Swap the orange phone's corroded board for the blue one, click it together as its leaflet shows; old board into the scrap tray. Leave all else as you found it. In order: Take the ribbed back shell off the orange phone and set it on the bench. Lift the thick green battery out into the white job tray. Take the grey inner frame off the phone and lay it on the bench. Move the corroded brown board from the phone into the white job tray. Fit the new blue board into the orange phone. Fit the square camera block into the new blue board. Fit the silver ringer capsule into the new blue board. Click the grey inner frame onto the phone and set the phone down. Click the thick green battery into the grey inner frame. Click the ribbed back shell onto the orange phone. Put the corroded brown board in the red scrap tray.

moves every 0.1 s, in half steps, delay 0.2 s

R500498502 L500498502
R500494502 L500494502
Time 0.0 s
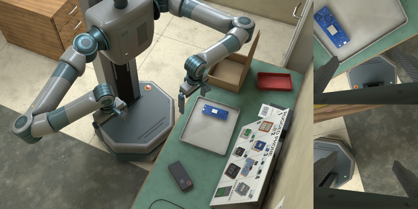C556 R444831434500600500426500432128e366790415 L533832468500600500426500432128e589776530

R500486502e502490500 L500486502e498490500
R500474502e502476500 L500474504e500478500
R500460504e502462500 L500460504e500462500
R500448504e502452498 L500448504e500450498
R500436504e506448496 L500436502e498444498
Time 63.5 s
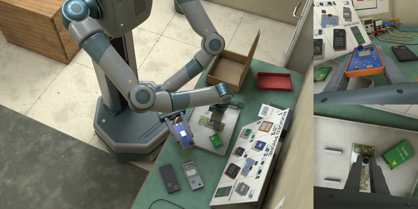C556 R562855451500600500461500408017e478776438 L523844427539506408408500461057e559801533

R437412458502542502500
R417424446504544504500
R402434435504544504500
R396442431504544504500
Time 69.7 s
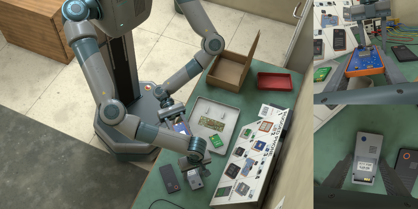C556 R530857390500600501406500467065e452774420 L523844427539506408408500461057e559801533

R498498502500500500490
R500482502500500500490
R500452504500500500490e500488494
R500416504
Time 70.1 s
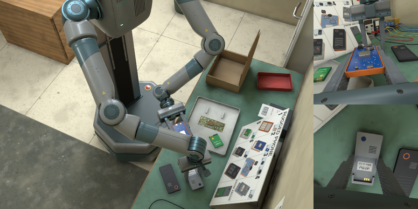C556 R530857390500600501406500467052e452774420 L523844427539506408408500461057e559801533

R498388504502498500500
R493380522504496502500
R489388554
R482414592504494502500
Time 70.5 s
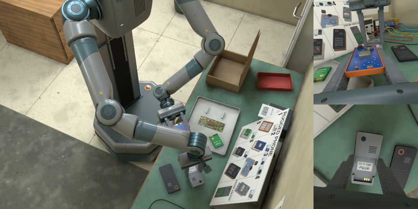C556 R530847390500600500406500467052e450770418 L523844427539506408408500461057e559801533

R475444619504494502500
R470470633506494502500
R470488639
R472500637506496502500e486534508
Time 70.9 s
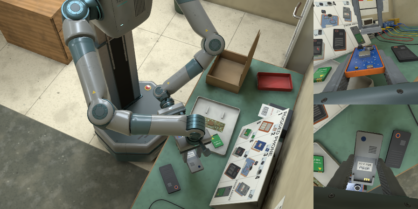C556 R528831402500600502407500464052e444765414 L523844427539506408408500461057e559801533

R473512629506496502500
R479524601
R486536562
R495534528
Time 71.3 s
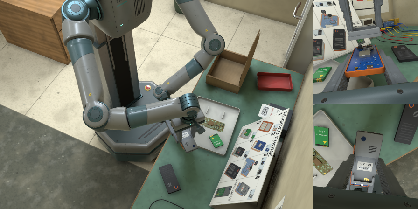C556 R523830424499600504408500462052e439769414 L523844427539506408408500461057e559801533

R498522510
R500508504
hold
hold
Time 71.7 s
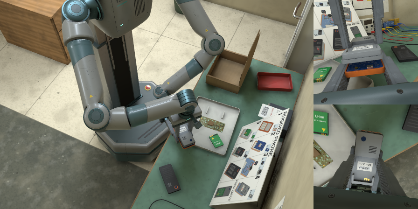C556 R521835432498600505408500461052e439773416 L523844427539506408408500461057e559801533

hold
R500502502
R500504502
R498506502
R498508502
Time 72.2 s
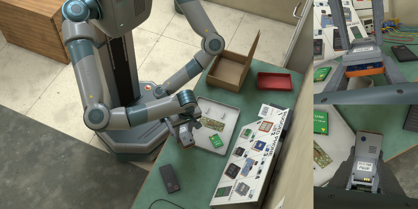C556 R521836432498600505408501461052e439774416 L523844427539506408408500461057e559801533

R498518504
R500532504
R500544506
R498552504
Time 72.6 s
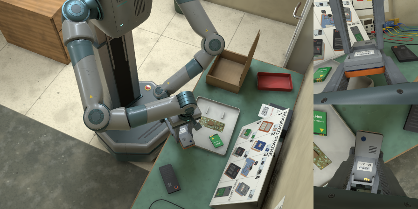C556 R521838432498600506408501461052e438774416 L523844427539506408408500461057e559801533

R496554504
R494552504498500502500
hold
R494536502 L496464496490502498500
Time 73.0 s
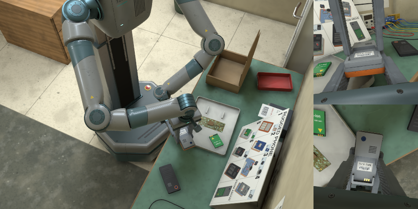C556 R522842432499600506408501461052e438776417 L524848428539510408408501461057e559802533

R494512502
R494486500
R494472500
R496470502
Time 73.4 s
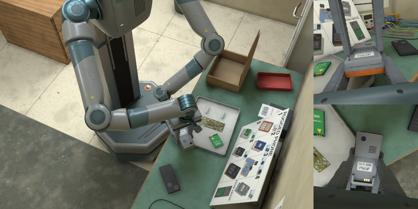C556 R522842432498600506408501461052e439776417 L524847428538509408408500461057e558802533

R498480504
R500488504
hold
hold
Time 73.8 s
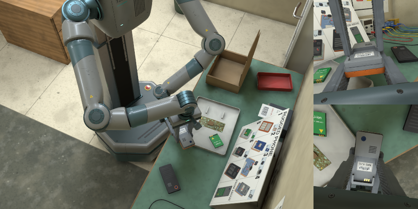C556 R521838432498600504408500462052e439774416 L523843427538506408408500462057e559801533

hold
R500494504502498500500 L500504504500500500523
hold
hold
hold
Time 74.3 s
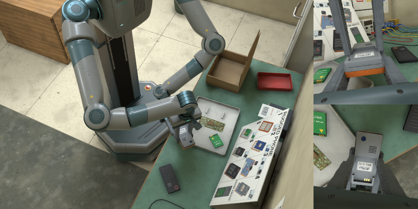C556 R521838432498600505408500461052e439774416 L523843427538506408408500462066e559801533

R500496500 L498500508
R502486484 L487498532e504502508
R507480462498502500500 L476496561e507510520
R516494426496504500500 L464492589e509518532
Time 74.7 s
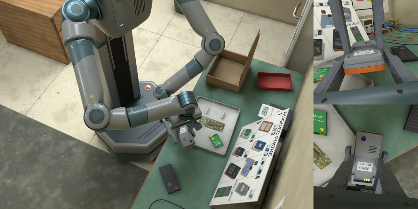C556 R521837432498600506408500461052e439774416 L523844427538506408408500462080e559801533

R523518399494506498500 L459490603e509524540
R527538381494506498500 L463486611e511524544
R527546375494506498500 L471478607e515520544
R527548375492506498500 L488470590e523516553
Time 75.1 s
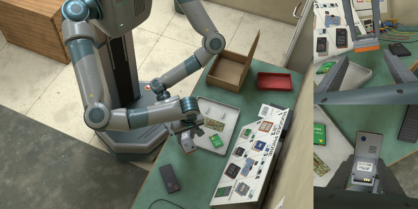C556 R524837421498600505407500462052e440771415 L518843439538506408408500462080e560803538

R525548377492506498500 L502466568e525516557
R521554399492504498500 L509472538e519510545
R516560426 L508484518
R509558462494502498500
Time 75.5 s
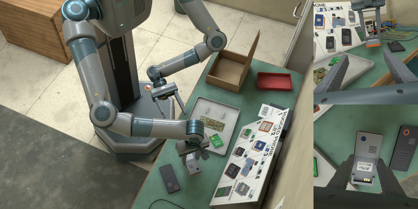C556 R528845400499600502406500466052e446771417 L515839455538506408408500462080e564807546

R502546484
R500526498
hold
hold
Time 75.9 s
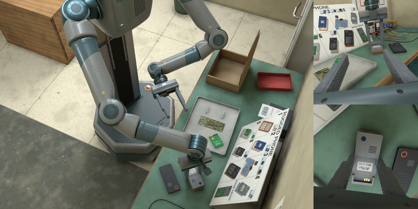C556 R530855390500600500406500467052e452773420 L516837457538506408408500462080e565808549

hold
hold
hold
hold
L500498500
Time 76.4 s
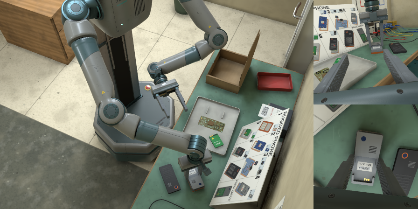C556 R531855390500600499405500467052e452773420 L516837457538506408408500462080e565807549

hold
hold
R498508504500500500511
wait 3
R498482504
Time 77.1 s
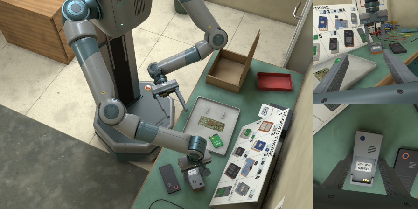C556 R530857390500600499405500467063e452774420 L516837457538506408408500462080e565808549

R498456504
R506434512500498500500
R517424528
R537438553500496500500
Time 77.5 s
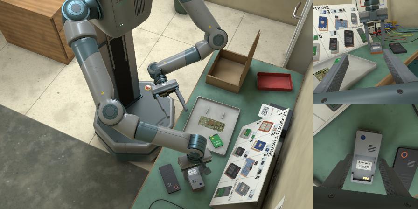C556 R530853390500600499405500467063e451773420 L516837457538506408408500462080e565807549

R552466579e542500517
R565492598502496500491e555512529
R569510606502496500500e563520538
R571514606e569520544
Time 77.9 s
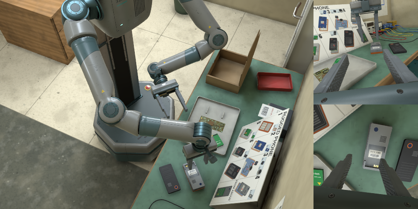C556 R537844399500600499406500466063e453769419 L516837457538506408408500462080e565807549

R569518606500496500500
R569518606500496500500
R569518606
R560524592500498500500
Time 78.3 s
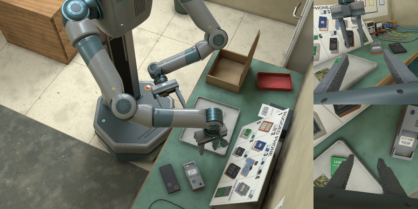C556 R549847417500600500407500463054e463772425 L516837457538506408408500462080e565807549

R544532567500498500500
R525532539
R510522518
hold
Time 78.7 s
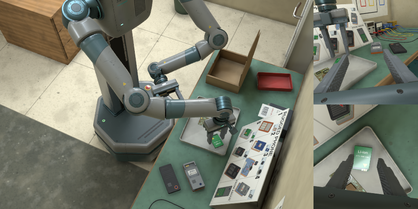C556 R559852431499600500407499462054e474775434 L516837457538506408408500462080e565807549

hold
hold
hold
hold
hold
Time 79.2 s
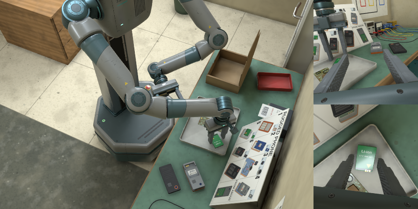C556 R560854432500600500408500462054e475776436 L516837457538506408408500462080e565807549

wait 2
R498512500
R498524500
R496526500
hold
R498502500
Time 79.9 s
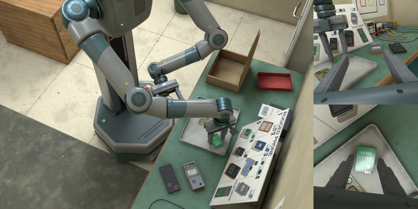C556 R560857432500600500408500462054e475777436 L516837457538506408408500462080e565807549

hold
hold
R498496502500498498460
R498496502500498500460
R498498502500500500460
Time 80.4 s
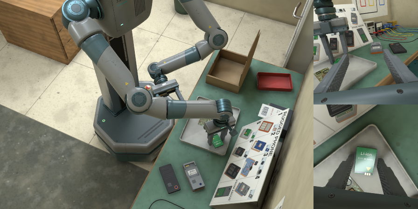C556 R560858432500600500408500462054e475777437 L516837457538506408408500462080e565807549

R498498502500500500490
R498494502500500500490
R498470500500500500490
R496442498
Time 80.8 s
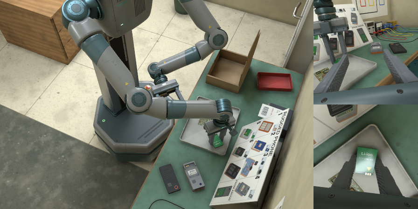C556 R560858432500600500408500461043e475777437 L516837457538506408408500462080e565807549

R484422482500502500500
R467422463500504500500e469472461
R444446434e449484455
R426470416500504500500
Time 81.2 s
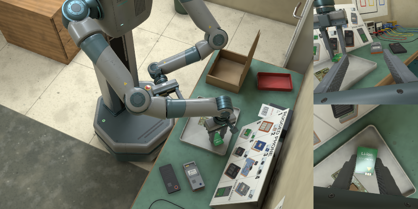C556 R559850431500600500408500461043e474774434 L516837457538506408408500462080e565807549

R417492402500504500500
R413500400500506500500
R415504400
R417506402500504502500
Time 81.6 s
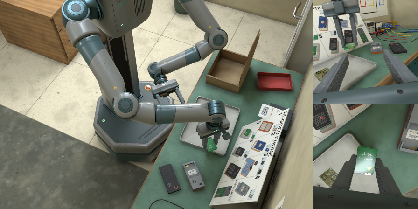C556 R548844418500600500407500464043e463772425 L516837457538506408408500462080e565808549

R422516410500504502500
R434526422
R455534449
R479536475
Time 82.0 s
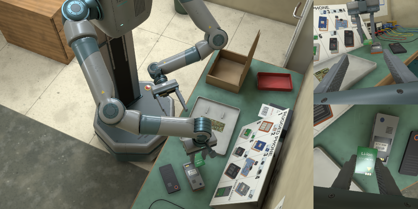C556 R534845401500600500406500466043e451771419 L516837457538506408408500462080e565808549

R494524496
hold
L500498502
hold
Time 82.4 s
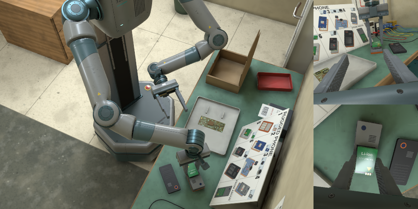C556 R528851394499600500406500467043e448772418 L516837457538506408408500462080e565808549

hold
R500502502498502506500
R502504502496504510500
R504506502496504510500
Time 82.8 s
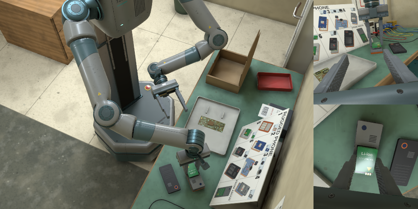C556 R529852394499600500406499467043e448773418 L516837457538506408408500462080e565808549

R504506502
R502504504
R500504504
R500504504502500494500
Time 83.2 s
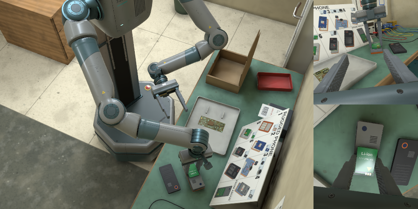C556 R529853394495600498405494469043e452772420 L516837457538506408408500462080e565808549

R500506504504500490500
R500510502506500490500
R500512502
hold
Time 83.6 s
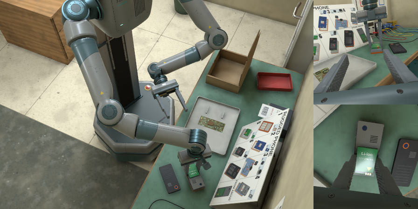C556 R529854394498600499405498469043e450773419 L516837457538506408408500462080e565808549

R500510502
hold
hold
R500514502
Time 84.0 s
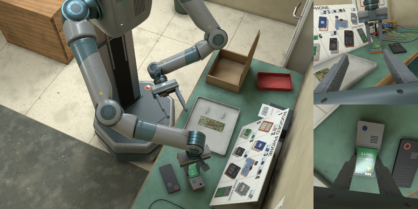C556 R530854394500600501405500469043e449774419 L516837457538506408408500462080e565808549

R500520502
R498526502
R498526502
R498524502
R498522502
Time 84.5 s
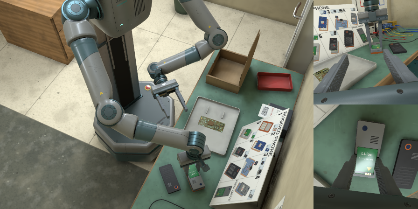C556 R530855394500600501405500469043e450774419 L516837457538506408408500462080e565808549

R498514502
R498506502
R498504504
hold
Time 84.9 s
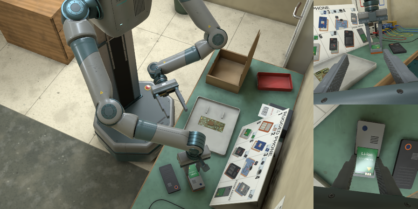C556 R530855394500600500405500469043e450774420 L516837457538506408408500462080e565808549

hold
hold
R498504504500500500510
hold
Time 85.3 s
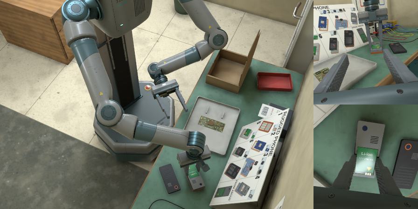C556 R530855394500600501405500469043e449774419 L516837457538506408408500462080e565808549

R500500502
hold
R498488502
R492466500e490494496
R474448493
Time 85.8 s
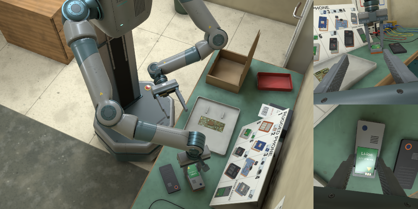C556 R530855394500600501405500469053e449774419 L516837457538506408408500462080e565808549

R442446486498498498500
R413456478
R393466473500498500500
R397484473502498500519
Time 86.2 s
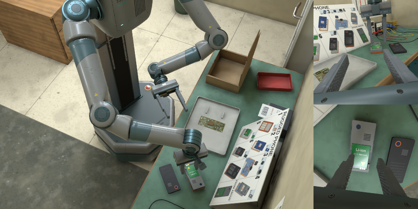C556 R524848393500600500405500469053e444772417 L516837457538506408408500462080e565808549

R411512476
R436540484500498502500
R466556493
R486548500
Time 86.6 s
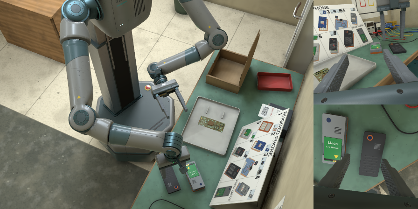C556 R507847388501600500405501468072e427771412 L516837457538506408408500462080e565808549

R498528504500500500500
hold
R500500502
hold
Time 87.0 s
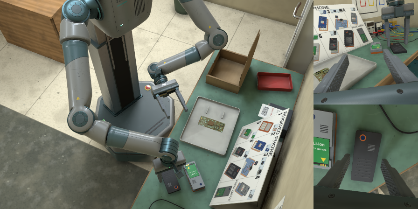C556 R504855387500600500406500467072e424774413 L516837457538506408408500462080e565808549

hold
R502512502
R504524502
R502526502
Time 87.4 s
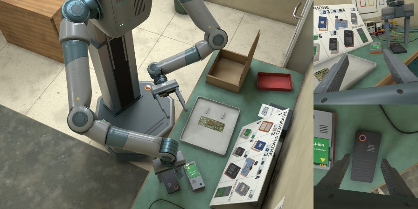C556 R504855387500600500405500467072e424774413 L516837457538506408408500462080e565808549

hold
R500502502
hold
hold
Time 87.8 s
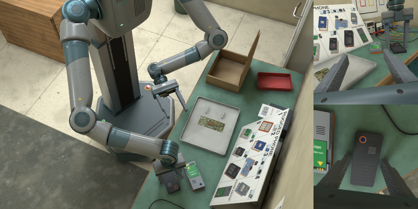C556 R505859387500600500405500467072e425776414 L516837457538506408408500462080e565808549

hold
hold
R502498504
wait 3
R500496502500500500460
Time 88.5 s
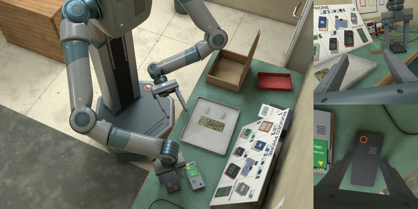C556 R505859387500600500405500467072e425776414 L516837457538506408408500462080e565808549

R500496502500500500460
R500496502500500500460
R500496504500500500490
R500492504500500500490
R500468502500500500490
R504442502
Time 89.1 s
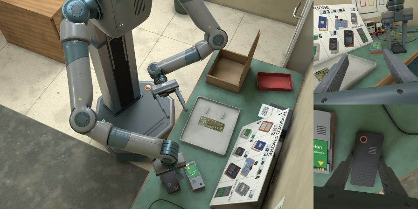C556 R505859387500600500405500467057e425776414 L516837457538506408408500462080e565808549

R524420503
R550418507
R586442510
R612470511500502500500
